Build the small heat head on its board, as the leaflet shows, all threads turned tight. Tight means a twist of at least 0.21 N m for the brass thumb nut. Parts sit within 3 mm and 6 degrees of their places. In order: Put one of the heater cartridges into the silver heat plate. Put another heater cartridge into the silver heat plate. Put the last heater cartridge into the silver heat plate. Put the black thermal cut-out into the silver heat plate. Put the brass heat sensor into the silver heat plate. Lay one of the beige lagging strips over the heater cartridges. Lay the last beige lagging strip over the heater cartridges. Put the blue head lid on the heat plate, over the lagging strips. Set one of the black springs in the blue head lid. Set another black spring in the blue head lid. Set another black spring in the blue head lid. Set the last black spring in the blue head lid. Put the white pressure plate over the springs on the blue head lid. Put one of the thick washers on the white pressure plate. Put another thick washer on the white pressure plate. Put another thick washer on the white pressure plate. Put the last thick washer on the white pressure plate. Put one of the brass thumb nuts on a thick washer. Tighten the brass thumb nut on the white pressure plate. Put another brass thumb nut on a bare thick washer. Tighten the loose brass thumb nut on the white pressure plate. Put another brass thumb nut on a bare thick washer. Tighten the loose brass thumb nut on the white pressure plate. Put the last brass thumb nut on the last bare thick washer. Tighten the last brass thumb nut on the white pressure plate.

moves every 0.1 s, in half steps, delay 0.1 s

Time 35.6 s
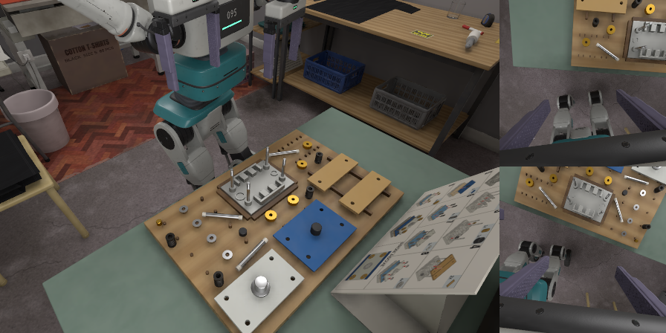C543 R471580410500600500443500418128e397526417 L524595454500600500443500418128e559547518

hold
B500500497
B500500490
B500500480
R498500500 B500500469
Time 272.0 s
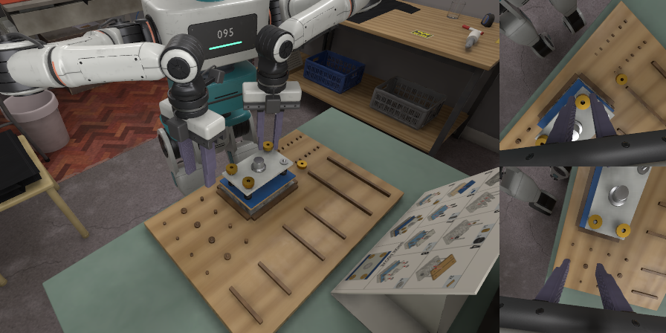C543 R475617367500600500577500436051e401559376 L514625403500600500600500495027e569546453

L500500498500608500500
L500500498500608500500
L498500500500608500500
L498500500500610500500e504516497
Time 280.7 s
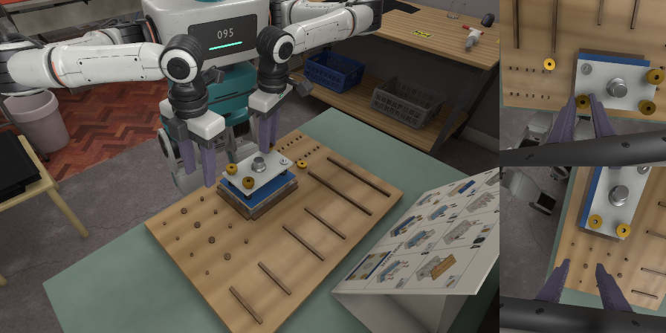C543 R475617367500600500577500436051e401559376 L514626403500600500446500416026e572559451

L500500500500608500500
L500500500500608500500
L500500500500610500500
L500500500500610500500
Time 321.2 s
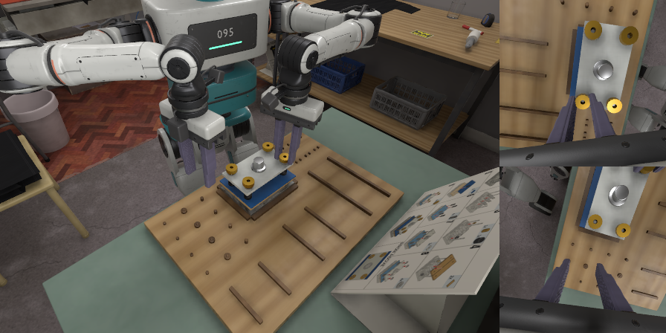C543 R475617367500600500577500436051e401558376 L524626391500600500415500552026e572565449

hold
hold
L500500500500492500500
L500500500500456500500e500490502
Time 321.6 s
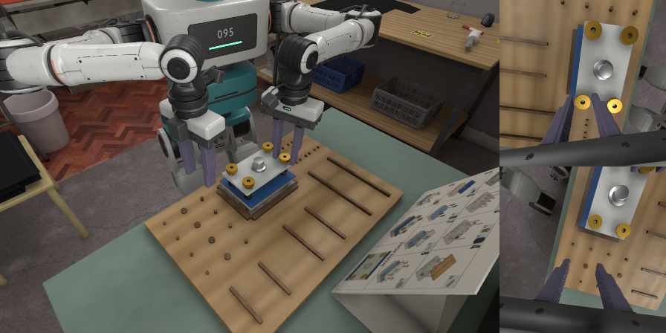C543 R475617367500600500577500436051e401558376 L524626391500600500414500551034e572565449

L500500500500418500500
L500500500500400500500
L500500500500398500500
L500500500500398500500
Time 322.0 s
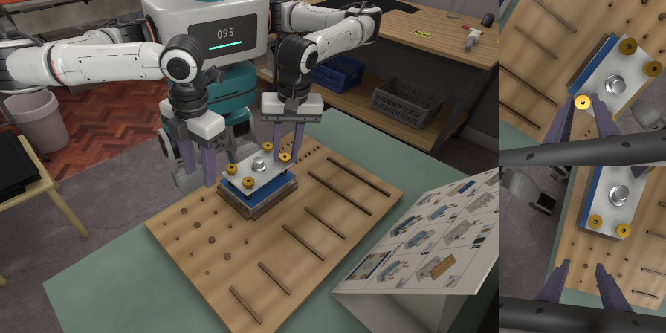C543 R475617367500600500577500436051e401558376 L524626391500600500400500492034e572564449

L500500500500398500500
L500500500500398500500
L500500500500398500500e498484502
L500500500500398500500
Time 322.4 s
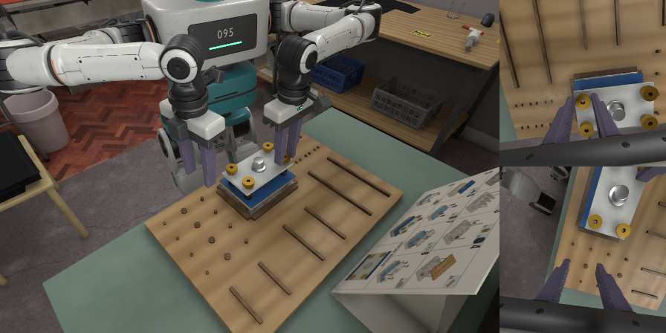C543 R475617367500600500577500436051e401558376 L524626392500600500435500424034e572562449

L500500500500398500500
L500500500500398500500
L500500500500396500500
L500500500500396500500
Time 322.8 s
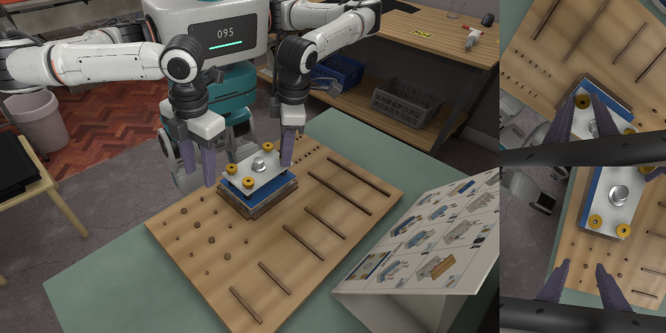C543 R475618367500600500577500436051e401558376 L524626391500600500507500400034e571559450

L500500500498398500500
L500500500498398500500e499482506
L500500500500398500500
L500500500500398500500
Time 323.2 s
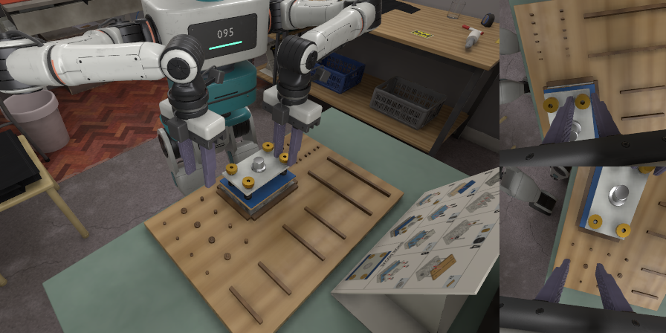C543 R475618367500600500577500436051e401558376 L524626392500600500576500435034e571556450

L500500500500398500500
L500500500500398500500
L500500500498398500500
L500498500498398500500
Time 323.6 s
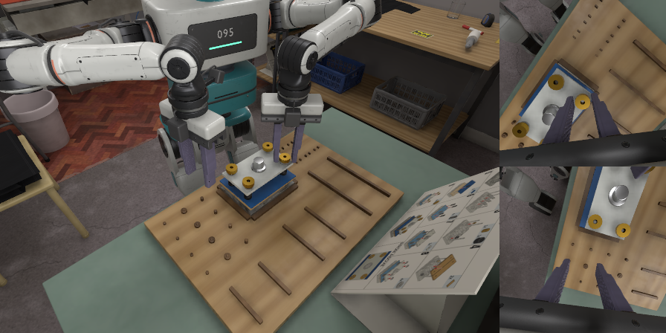C543 R475617367500600500577500436051e401558376 L524626391500600500600500508034e570554450

L500500500500398500500e493478505
L500500500500398500500
L500500500500398500500
L500500500500398500500
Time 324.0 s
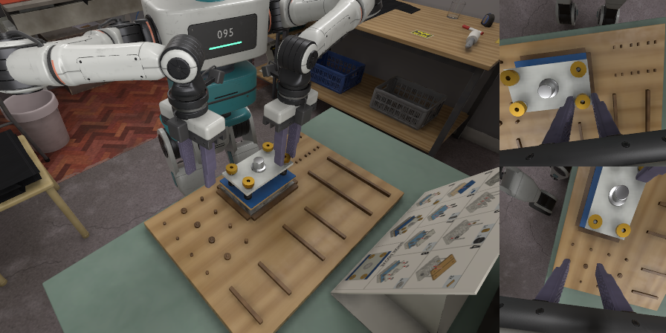C543 R475618367500600500577500436051e401558376 L524626391500600500572500569034e569549451

L500500500500398500500
L500500500500398500500
L500500500500404500500
L500500500500442500500
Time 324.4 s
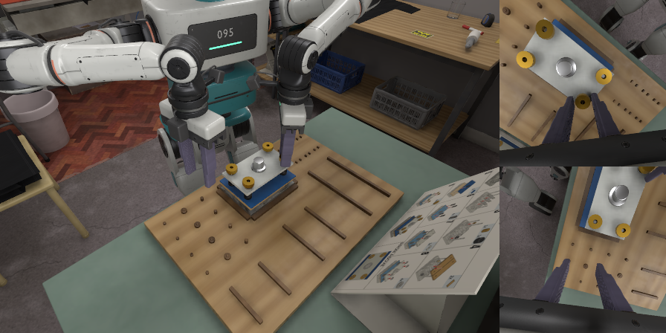C543 R475617367500600500577500436051e401558376 L524626392500600500502500600034e567546452

L500500500500480500500
hold
L500500500500500500485
hold
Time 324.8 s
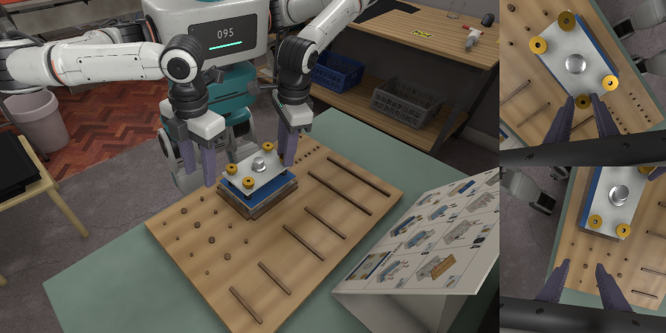C543 R475617367500600500577500436051e401558376 L524626391500600500476500597034e566544452

hold
L500500500
L500500500500508500500
L500500500500544500492
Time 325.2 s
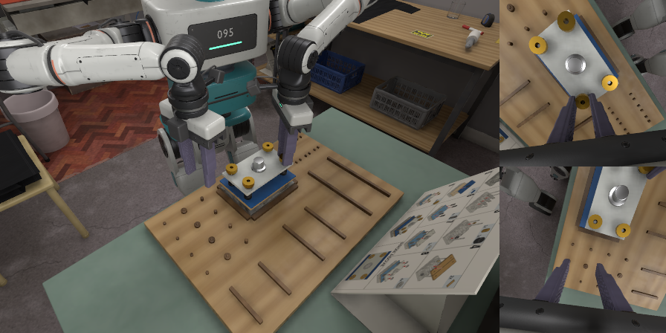C543 R475617367500600500577500436051e401558376 L524626392500600500477500597026e566544452

L500500500500582500500
L500500500500598500500
L500500500500600500500
L500500500500600500500e504512497
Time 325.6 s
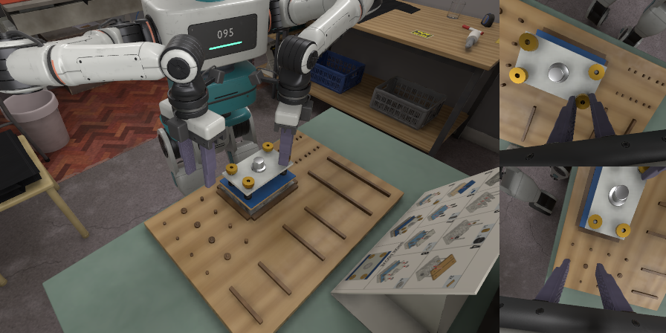C543 R475617367500600500577500436051e401558376 L524626392500600500527500596025e568547452

L500500500500600500500
L500500500500600500500
L500500500500600500500
L500500500500602500500
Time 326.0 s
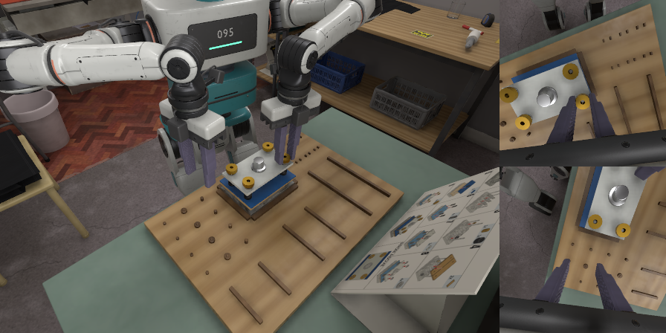C543 R475617367500600500577500436051e401558376 L524626392500600500591500542025e570551451

L500500500500602500500
L500500500500600500500
L500500500500600500500
L500500500500600500500
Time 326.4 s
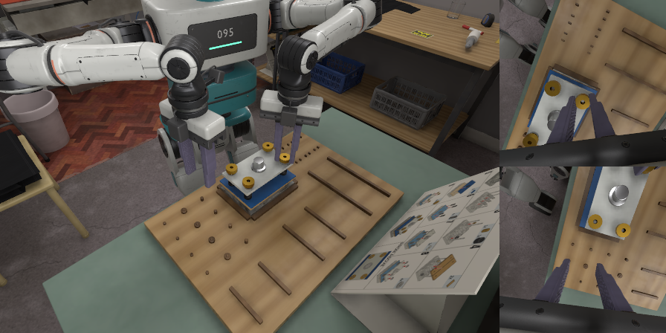C543 R475618367500600500577500436051e401558376 L524626392500600500594500466025e571555451

L500500500500600500500
L500500500500602500500
L500500500500602500500e499508496
L500500500500600500500
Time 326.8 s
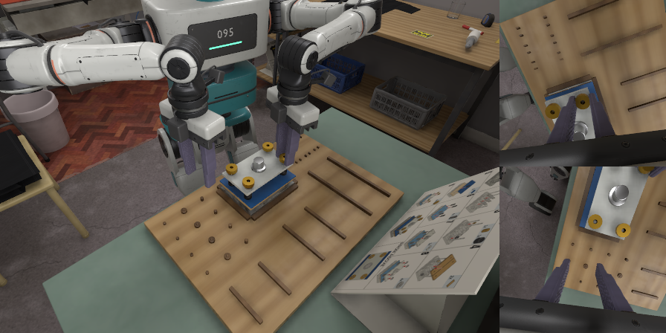C543 R475618367500600500577500436051e401558376 L524626392500600500544500410025e572558450

L500500500500600500500
L500500500500600500500
L500500500500600500500
L500500500500600500500
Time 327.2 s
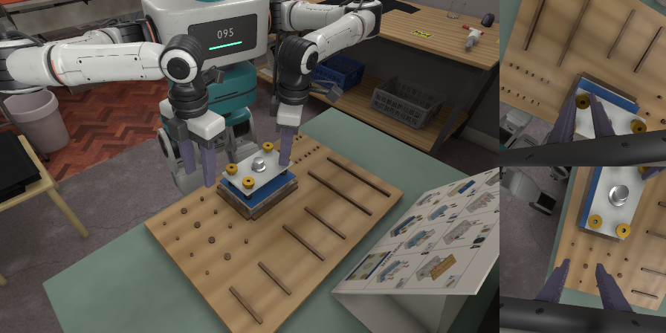C543 R475617367500600500577500436051e401558376 L524626392500600500469500405025e572561450

L500500500500598500500
L500500500500586500500
L500500500500568500500e500500500
L500500500500552500500
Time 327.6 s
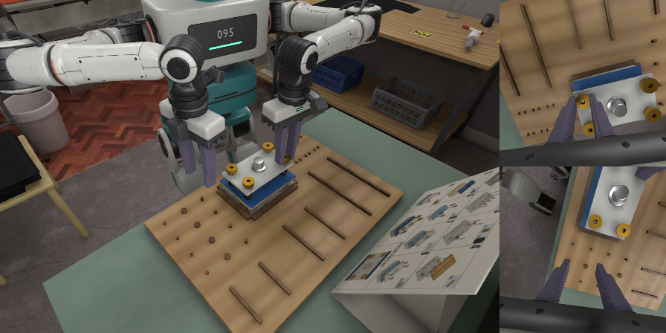C543 R475617367500600500577500436051e401558376 L524626392500600500416500446025e572563449

L500500500500540500500
L500500500500528500500
L500500500500518500500
hold
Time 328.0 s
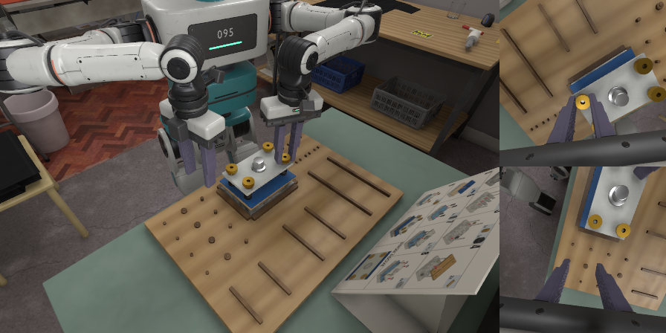C543 R475617367500600500577500436051e401558376 L524626391500600500405500469025e572563449

hold
L500500500500504500513
hold
hold
hold
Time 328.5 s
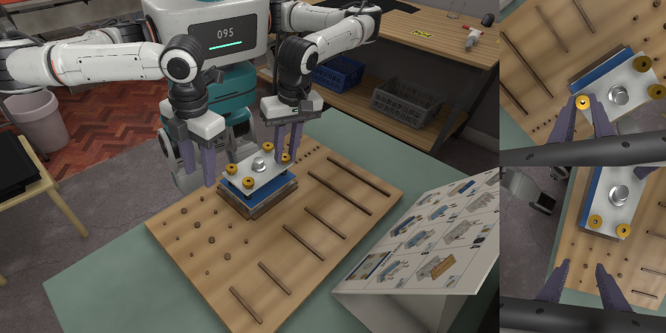C543 R475617367500600500577500436051e401558376 L524626391500600500404500471027e572563449

hold
hold
L500496500
L500484500
L500468502500498500500
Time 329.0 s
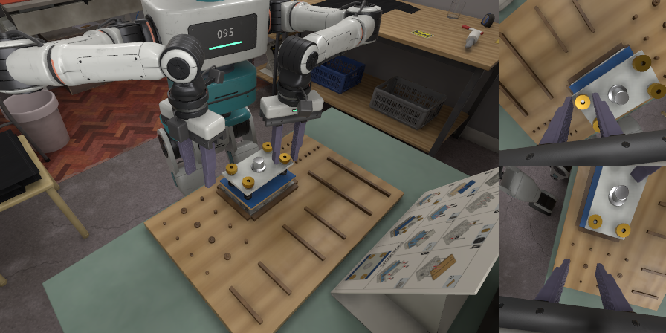C543 R475617367500600500577500436051e401558376 L524626391500600500404500472038e572563449

L501444506500486500500
L502426514500474500532
L508422535500468498500
L511428554500468500500
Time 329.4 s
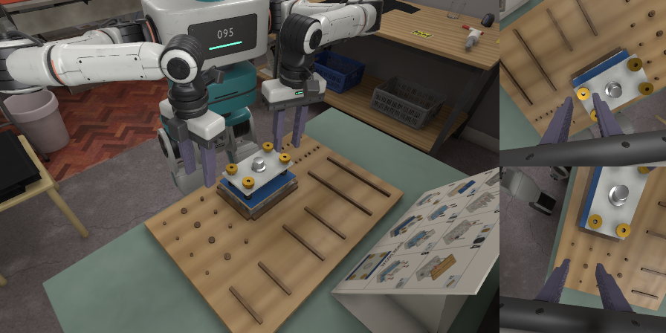C543 R475618367500600500577500436051e401558376 L525617392500600500406500465038e572557451

L514446568500468500500
L513466572502466500500
L511482558502466500500e527480540
L507494539502470500500
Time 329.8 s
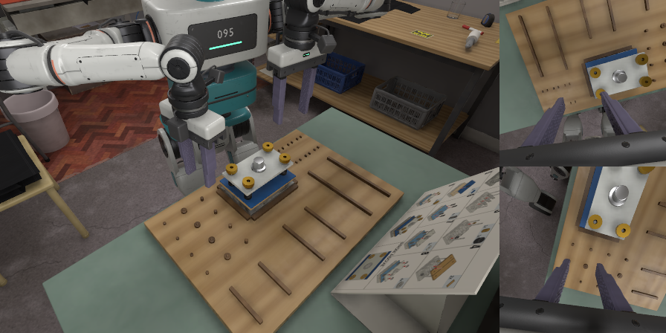C543 R475617367500600500577500436051e401558376 L527603405500600499418500443070e579551460

L503500521502482500500
hold
hold
L500500500
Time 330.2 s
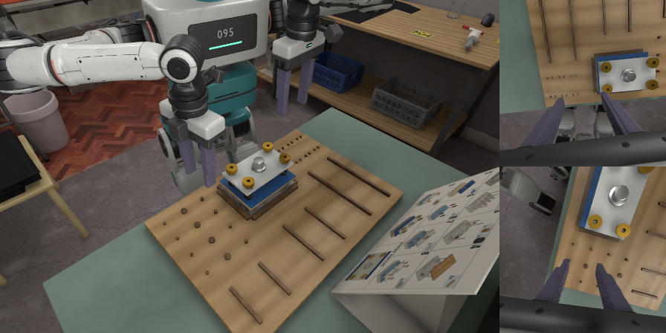C543 R475617367500600500577500436051e401558376 L528601412500600500429500429070e581549464

hold
hold
hold
hold
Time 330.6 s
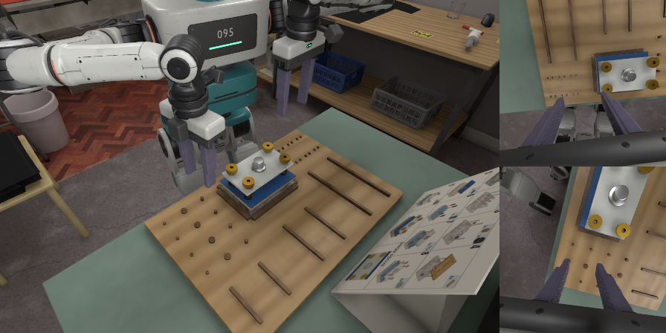C543 R475617367500600500577500436051e401558376 L528601412500600500429500429070e581549464

hold
hold
hold
hold
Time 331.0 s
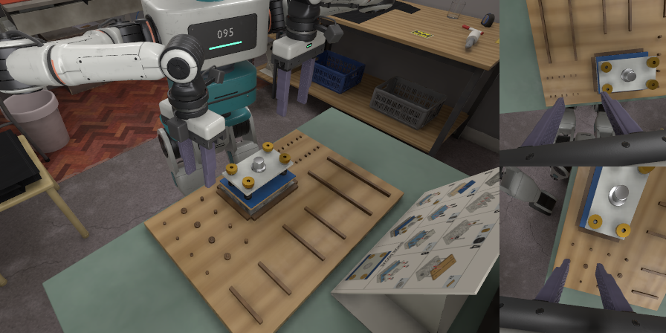C543 R475617367500600500577500436051e401558376 L528601412500600500429500429070e581549464

done
